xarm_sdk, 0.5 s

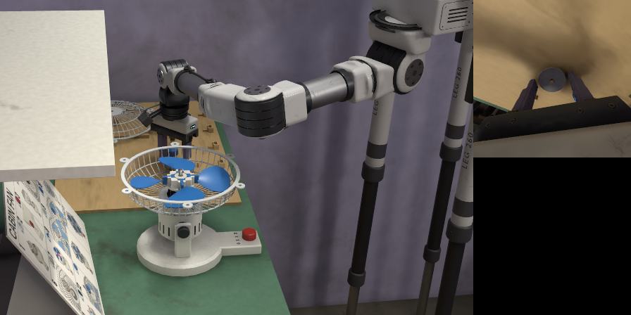R 608 -325 29, 0 1 -100, 41 -91 -1, 60. Base. Camera 1358 1205 930, -46 -76 -46, -87 50 4
arm.set_servo_cartesian([607.6, -324.8, 28.6, -179.4, -0.2, 24.2])
arm.set_gripper_position(462)
base.move(0.0, 0.0, 0.0)

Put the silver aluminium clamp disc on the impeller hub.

arm.set_servo_cartesian([607.9, -324.4, 41.3, -179.4, -0.2, 24.2])
arm.set_gripper_position(328)
base.move(0.1, 0.0, 0.0)
